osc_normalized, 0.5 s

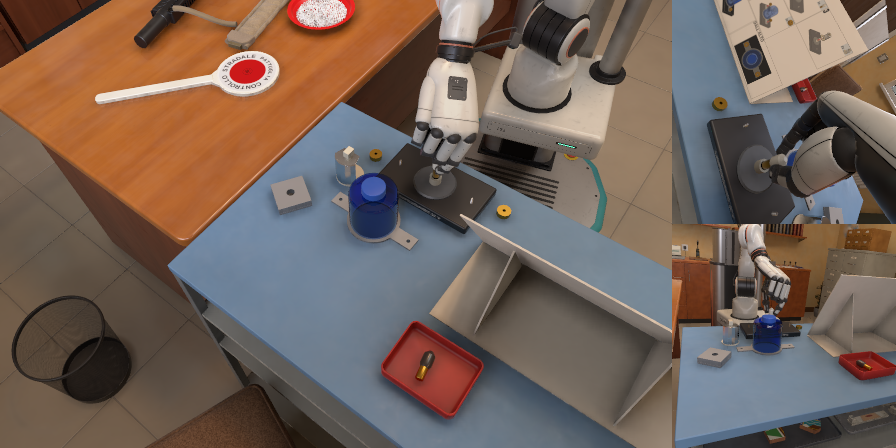R 526 -134 97, 11 -18 -98, 92 39 3, 6, tips 21 46 177, 22 83 178, 9 65 89, -15 60 80, -31 60 72. Base. Camera 1239 -5 926, -50 -26 -82, -39 92 -5

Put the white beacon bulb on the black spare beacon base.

[0.003, 0.004, -0.029, 0.000, 0.000, 0.000, 1.00, 0.006, 0.002, 0.000, 0.000, 0.000, 0.000, 0.000, 0.000, 0.000, 0.000, 0.009, -0.008, 0.000, 0.000, 0.000, 0.000, 0.000, 0.000]
